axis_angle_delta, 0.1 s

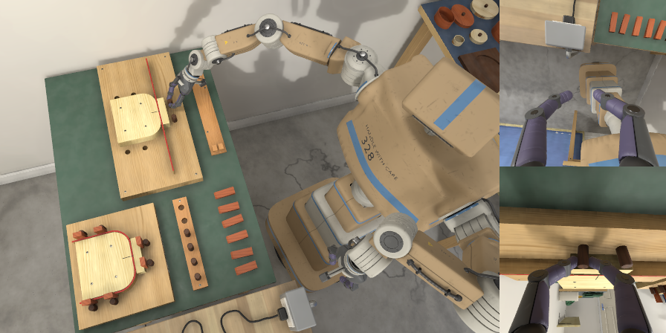R 525 -634 62, 57 -6 -82, 15 99 3, 13, tips 0 -14 145, 0 15 146. L 360 190 333, 0 0 -100, 0 -100 0, 32, tips 0 24 146, 0 -24 147. Base. Camera 677 174 1327, -22 -32 -92, -89 45 6

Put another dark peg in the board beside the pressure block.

right position: 0.0 0.0 -0.3; rotation: -0.61 -0.78 -0.15 0.1; gripper: 0.0; thumb: 0.0 1.7 -0.9; index: 0.0 -2.7 -1.4
left position: 0.0 0.0 0.0; gripper: 3.2; thumb: 0.0 0.1 0.0; index: 0.0 0.0 0.1
base: 0.0 0.0 0.0
